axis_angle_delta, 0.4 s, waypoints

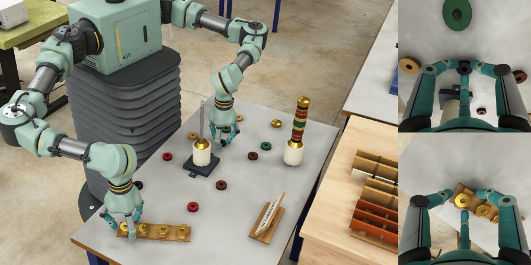R 507 -431 21, 0 0 -100, 82 58 0, 52, tips 0 -34 147, 29 17 147, -29 17 147. L 474 34 15, 0 0 -100, 64 77 0, 26, tips 0 21 146, 19 -11 146, -18 -10 146. Base. Camera 1112 -852 888, -51 61 -61, 76 65 1

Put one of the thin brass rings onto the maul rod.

right position: 0.0 0.0 0.0; thumb: 0.0 0.0 0.0; index: 0.0 0.0 0.0; middle: 0.0 0.0 0.0
left position: 1.6 -1.5 7.6; gripper: 1.1; thumb: 0.0 -1.1 -0.5; index: -1.4 0.9 -0.7; middle: 1.4 0.8 -0.7
